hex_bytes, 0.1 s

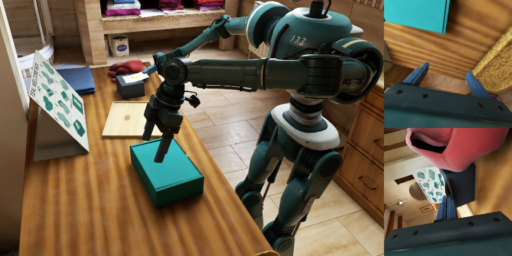R -210 689 1524, -77 23 -60, 22 97 9, 0. L -86 513 686, -31 94 -14, 41 0 -91, 90. Base. Camera 778, 1 55 83, 100 -3 0

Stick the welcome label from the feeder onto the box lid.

7FC75A7FC800800800FEE8008008008008008002F9800800800
